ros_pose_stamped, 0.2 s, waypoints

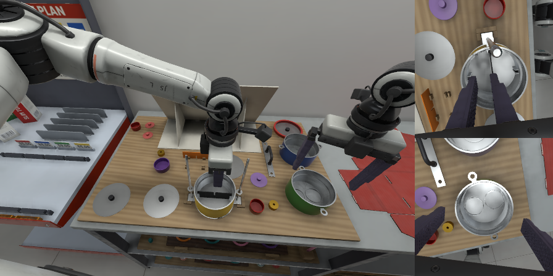R 465 -232 142, 0 0 -100, -24 -97 0, 128. L 409 45 110, 0 0 -100, -99 -15 0, 22. Base. Head 13 45. Camera 149 18 531, 69 15 -71, 22 -98 0
right_pose: {position: {x: 0.4645, y: -0.2323, z: 0.1416}, orientation: {x: -0.993, y: 0.122, z: 0.000, w: 0.001}}
right_gripper: {position: 0.1280}
left_pose: {position: {x: 0.4094, y: 0.0448, z: 0.1099}, orientation: {x: 0.757, y: -0.653, z: 0.002, w: 0.000}}
left_gripper: {position: 0.0219}
base: {forward: 0.0000, left: 0.0000, turn_left: 0.000}
head: {pan: 0.220, tilt: 0.785}

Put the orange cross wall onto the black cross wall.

right_pose: {position: {x: 0.4653, y: -0.2324, z: 0.1417}, orientation: {x: -0.993, y: 0.119, z: 0.001, w: 0.001}}
left_pose: {position: {x: 0.4463, y: 0.0633, z: 0.1199}, orientation: {x: 0.760, y: -0.650, z: 0.000, w: 0.001}}
base: {forward: -0.0003, left: 0.0000, turn_left: 0.000}
